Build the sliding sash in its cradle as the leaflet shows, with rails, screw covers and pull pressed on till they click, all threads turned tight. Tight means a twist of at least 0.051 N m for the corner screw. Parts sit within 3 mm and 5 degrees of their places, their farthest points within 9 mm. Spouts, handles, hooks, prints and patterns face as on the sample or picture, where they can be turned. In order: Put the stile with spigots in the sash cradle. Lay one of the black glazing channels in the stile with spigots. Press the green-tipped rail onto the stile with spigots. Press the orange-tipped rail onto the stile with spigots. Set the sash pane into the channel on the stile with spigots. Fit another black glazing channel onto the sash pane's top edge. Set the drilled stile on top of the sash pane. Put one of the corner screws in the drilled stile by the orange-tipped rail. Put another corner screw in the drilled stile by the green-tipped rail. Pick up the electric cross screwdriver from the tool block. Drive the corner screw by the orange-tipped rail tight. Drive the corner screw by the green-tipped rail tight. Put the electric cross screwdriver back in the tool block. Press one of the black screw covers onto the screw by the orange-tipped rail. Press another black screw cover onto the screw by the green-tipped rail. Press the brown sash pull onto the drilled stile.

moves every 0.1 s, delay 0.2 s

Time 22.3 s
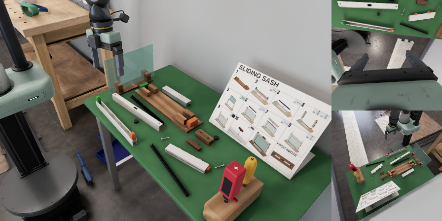C539 R448606432501599486578490438110e363518451

hold
B500500503
B501500512
B503500525
B504500537
B505500547
B506499557
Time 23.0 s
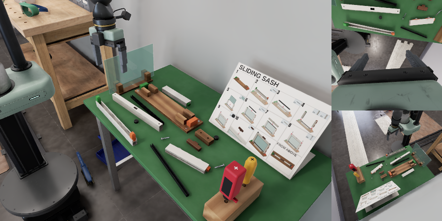C539 R451606438502599487581490443110e364518452

B507499564
B508499569
B509498573
B509498575
B508497574
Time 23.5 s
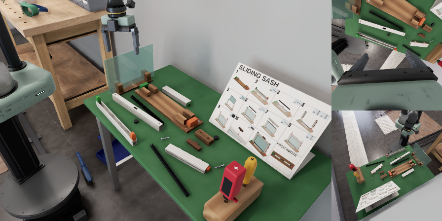C539 R456606465505599487592490461110e368518461

B507497571
B506497567
B505496560
B505497552
B504498542
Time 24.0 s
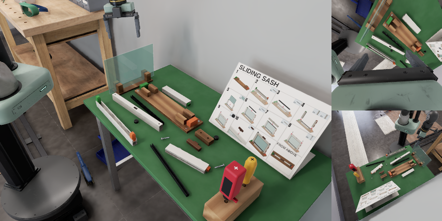C539 R452606503508599489599490490110e370518472

B503498531
B502499520
hold
hold
hold
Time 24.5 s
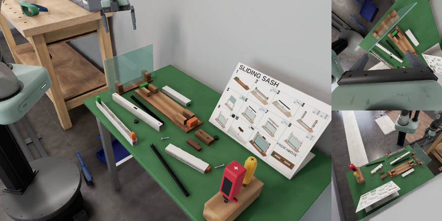C539 R447606518510599490599490503110e369518477

hold
hold
R499501494498497500460
R498504486496494500460
R497509474494491499460
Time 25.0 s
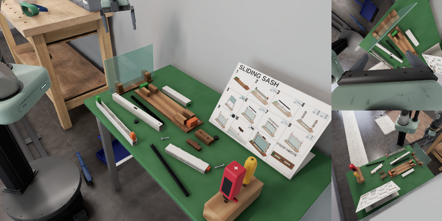C539 R447606517510599490599490504110e369518477

R495516464493489499477
R494522459492488499500
R494526457493489499500
R494529458494490500500
R494530458494491500500
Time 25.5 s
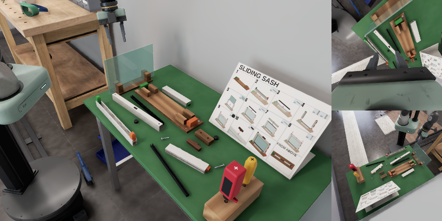C539 R445613502514597481597490522048e366516474

R495532461494492499500
R495534462494492499500
R495537464495492500500
R496538466495493500500
R496539468495493499500
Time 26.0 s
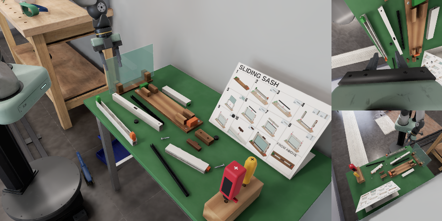C539 R442633477519594472591494541048e368516471

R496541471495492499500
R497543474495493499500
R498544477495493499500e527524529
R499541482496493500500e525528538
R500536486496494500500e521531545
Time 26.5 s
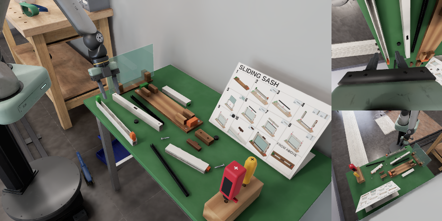C539 R440656461524591467584497554048e380523475

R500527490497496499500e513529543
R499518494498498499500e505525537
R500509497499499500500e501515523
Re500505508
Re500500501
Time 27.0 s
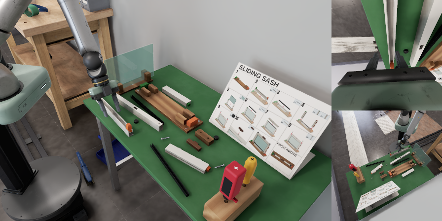C539 R439672455527589464580500561048e389538497

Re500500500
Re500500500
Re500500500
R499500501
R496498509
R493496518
